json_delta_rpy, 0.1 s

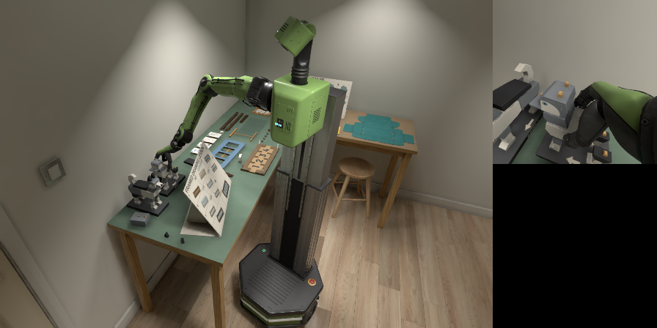R 314 -611 137, 34 12 -93, 31 -95 -1, 50, tips 15 13 124, 23 78 126, 6 78 126, -10 43 56. Base. Camera 1035 558 1072, -64 -52 -57, -64 76 2

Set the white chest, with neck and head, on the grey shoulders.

{"arm": {"position": {"x": -0.2, "y": -0.8, "z": -1.3}, "rotation": {"roll": -0.1, "pitch": -0.3, "yaw": 0.2}, "grip": 0.37}}
